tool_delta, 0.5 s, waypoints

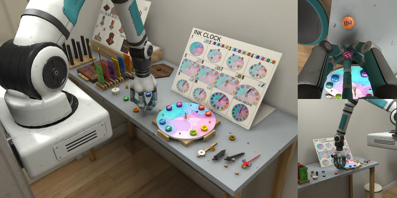R -62 674 965, 0 100 0, 100 1 2, 18, tips 0 -16 145, 16 -5 146, 10 14 146, -10 14 146, -16 -5 146. Base. Camera 721, -4 55 83, 100 7 0

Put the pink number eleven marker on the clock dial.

R506626481500500441486t500523485i468510475m481473474r521472474l532510475
